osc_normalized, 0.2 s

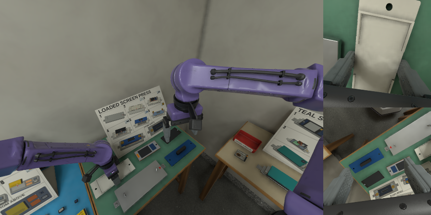R 386 -176 330, 0 0 -100, 0 100 0, 94. L 473 118 20, 0 0 -100, 91 41 0, 79. Base. Camera 132 -26 669, 75 -24 -62, -30 -95 0

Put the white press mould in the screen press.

[0.000, 0.000, 0.000, 0.000, 0.000, 0.000, -1.00, 0.001, 0.000, 0.087, 0.000, 0.000, 0.000, -0.47, 0.000, 0.000, 0.000]
